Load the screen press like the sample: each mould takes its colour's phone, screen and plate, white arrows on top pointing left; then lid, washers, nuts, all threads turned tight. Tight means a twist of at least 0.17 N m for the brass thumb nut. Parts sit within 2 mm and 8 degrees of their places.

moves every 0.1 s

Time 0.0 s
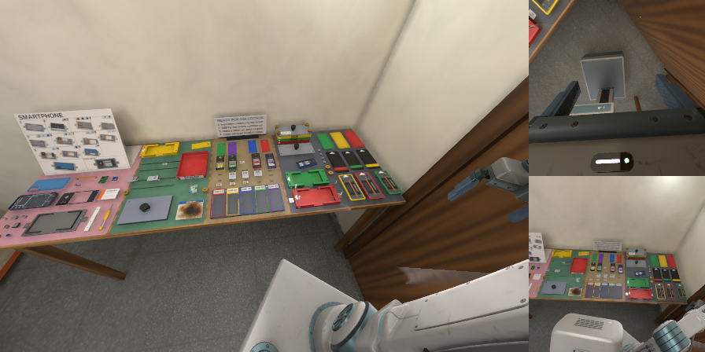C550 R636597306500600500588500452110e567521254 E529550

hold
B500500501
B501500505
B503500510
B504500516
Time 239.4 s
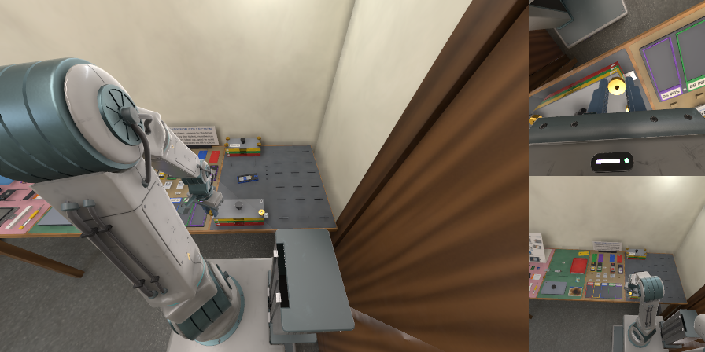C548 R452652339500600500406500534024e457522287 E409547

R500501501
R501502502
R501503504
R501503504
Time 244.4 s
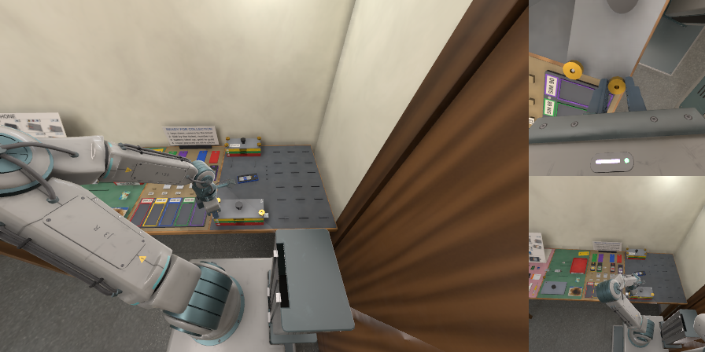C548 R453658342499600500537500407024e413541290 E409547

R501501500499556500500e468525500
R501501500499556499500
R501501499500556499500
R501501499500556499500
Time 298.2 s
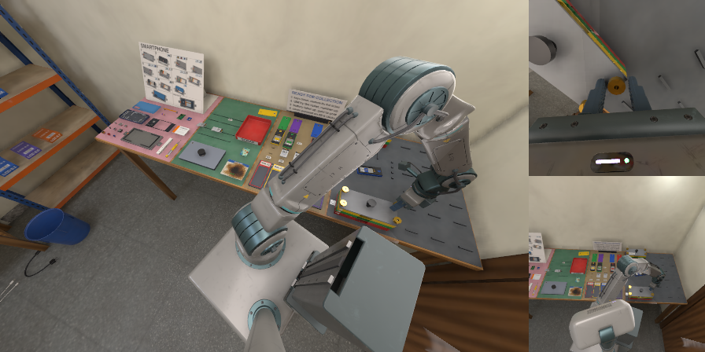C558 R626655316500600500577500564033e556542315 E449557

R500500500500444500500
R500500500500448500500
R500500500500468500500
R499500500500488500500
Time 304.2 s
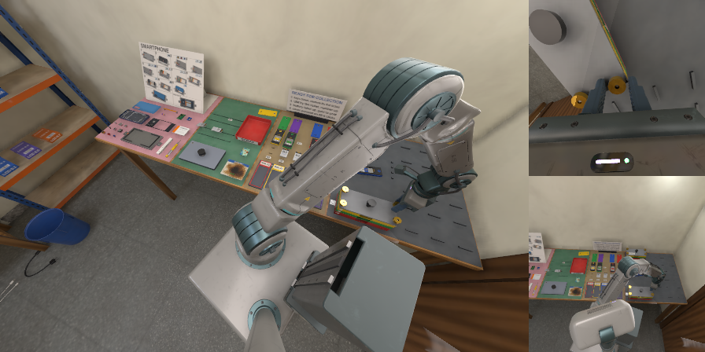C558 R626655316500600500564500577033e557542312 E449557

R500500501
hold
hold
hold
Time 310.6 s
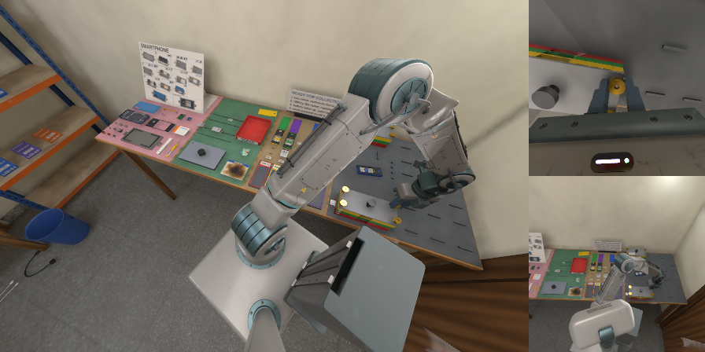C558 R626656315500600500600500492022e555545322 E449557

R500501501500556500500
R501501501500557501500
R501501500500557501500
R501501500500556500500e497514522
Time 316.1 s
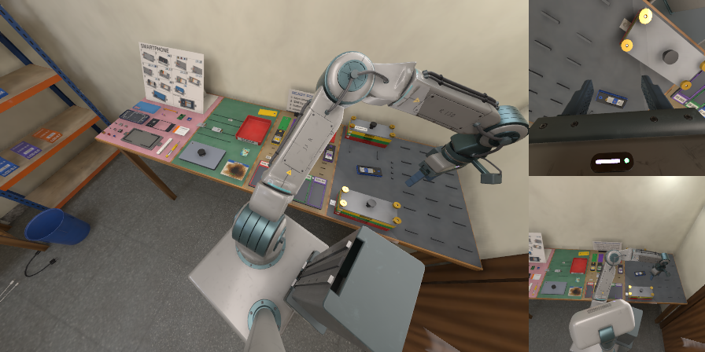C558 R629626325500600500404500471069e545554344 E449557

done
